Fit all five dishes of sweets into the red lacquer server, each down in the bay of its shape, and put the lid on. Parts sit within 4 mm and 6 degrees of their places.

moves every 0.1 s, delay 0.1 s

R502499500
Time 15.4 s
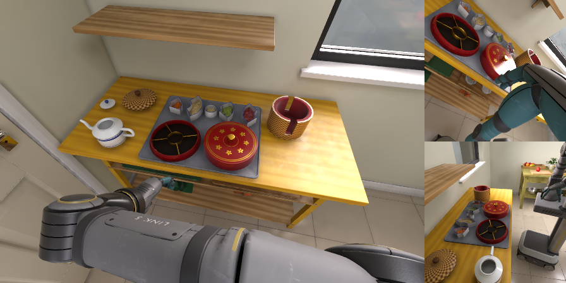C551 R466609297500600500545500589081t513490603i518589604m503590605e532548252

B501503502
B505511506
B509522512
B514533517
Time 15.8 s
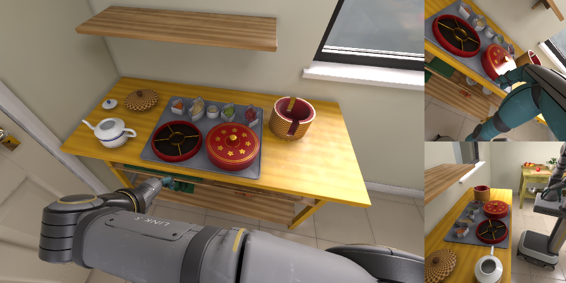C551 R462609299500600500543500590081t513490603i518589604m503590605e529548254

B518543523
B521551527
B523558531
R500500501 B525562533
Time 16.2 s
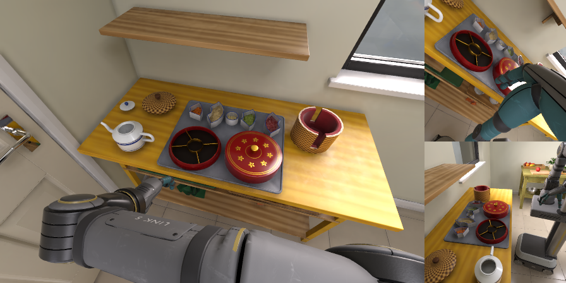C551 R466606294500600500543500590081t513490603i518589604m503590605e532545250

R500500501 B526565535
B526565535
B525563534
B524559531
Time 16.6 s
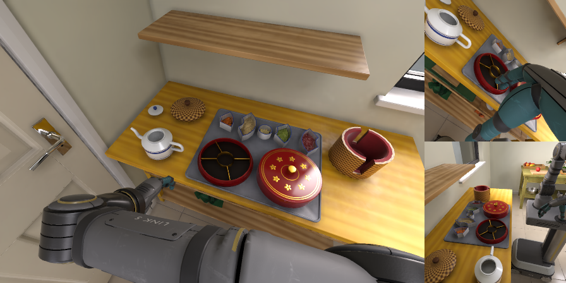C551 R458608296500600500542500591081t513490603i518589604m503590605e528547251

B521553528
B518545524
B515535520
B511525514
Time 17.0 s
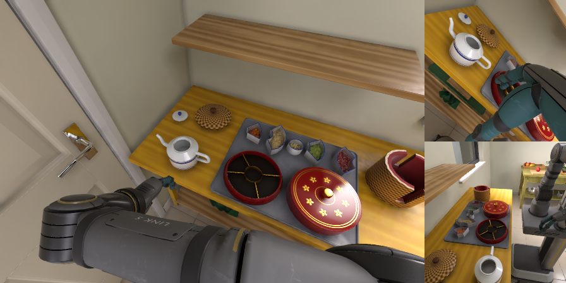C551 R461608295500600500543500590081t513490603i518589604m503590605e528546250

B506514508
hold
hold
hold
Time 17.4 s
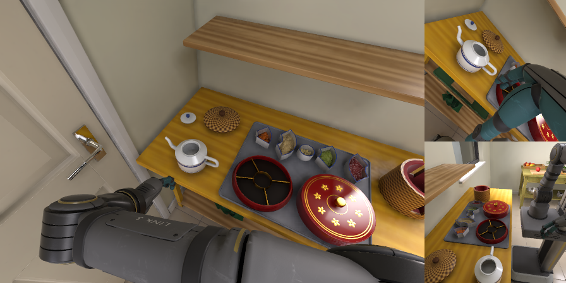C552 R470609289500600500545500589081t513490603i518589604m503590605e536548244

hold
hold
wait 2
R502502500
R502508500e500509500
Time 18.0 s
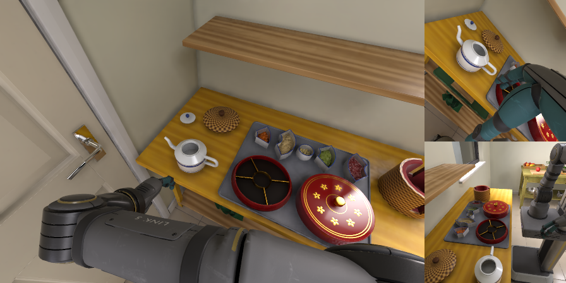C552 R468609293500600500544500590081t513490603i518589604m503590605e534548248

R501518500e500518500
R501526501e500526500
R501529501e500529500
R502526501e500529500
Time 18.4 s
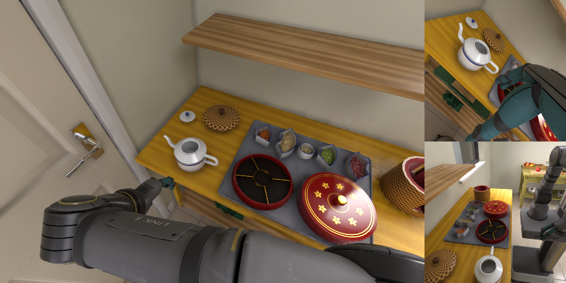C552 R468613292500600500544500590081t513490603i518589604m503590605e534551247

R502518500e501522500
hold
hold
hold
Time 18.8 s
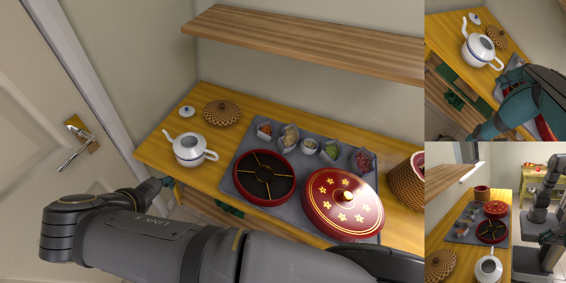C552 R467611291500600500545500590081t513490603i518589604m503590605e533550247

hold
R507500502500502500500t500501500i500499500m500499500
R515500505500505500500t500505501i500495501m500495500
R531501510500510500500t500504501i500495501
R546502515500515500500t500505501i500495501m500495500
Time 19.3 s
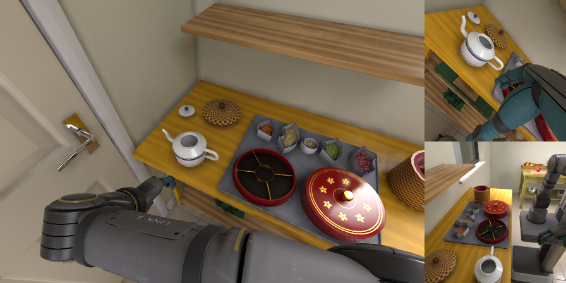C552 R470611292500600500548500588080t513493604i518585605m503586605e534549246

R560504520500520500500t500505501m500499500
R570505523500523500500t500512501i500493501m500498500
R575508524500525500500t500503500i500499500
R578509524500526500500t500508501i500495501m500496500
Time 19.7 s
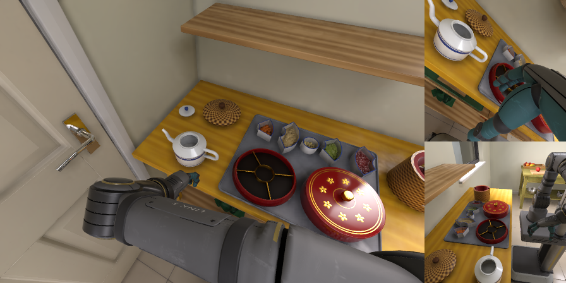C552 R489612299500600500566500575067t513502605i518579606m503583605e543548244

R579510524500526500500t500495499i500503499m500499500
R578510524500526500500
R574510523500524500500
R568510521500522500500
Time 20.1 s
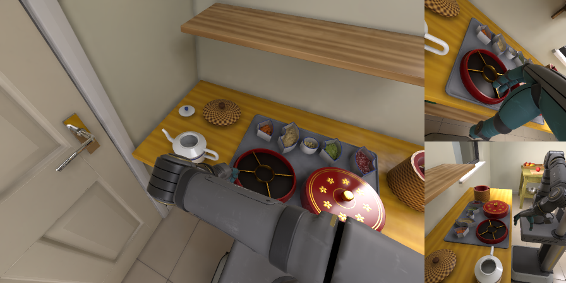C552 R512615306500600500584500555071t513498604i518582605m503582605e550547241

R554508516500518500500
R539506512500513499500
R523503507
R512501504500504499500
